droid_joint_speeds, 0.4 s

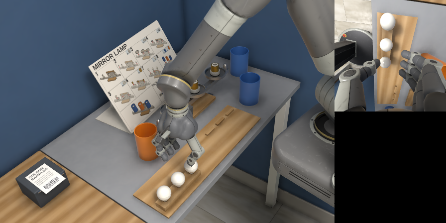R joints -59 22 -21 125 2 38 9, 395 279 127, 4 0 -100, 98 19 4, 54, tips 0 -39 176, 30 37 178, 0 38 179, -30 37 178. Torso joints 815. Base. Camera -240 796 948, 62 -48 -62, -66 -74 -9

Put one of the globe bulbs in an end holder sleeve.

[-0.11, 0.11, 0.09, -0.06, 0.01, -0.04, 0.10, 0.65, 0.000, 0.000, 0.000, 0.000, 0.000, 0.000, 0.000, 0.000, 0.000, 0.000, 0.000, 0.000, 0.000, 0.000, 0.000, 0.000]
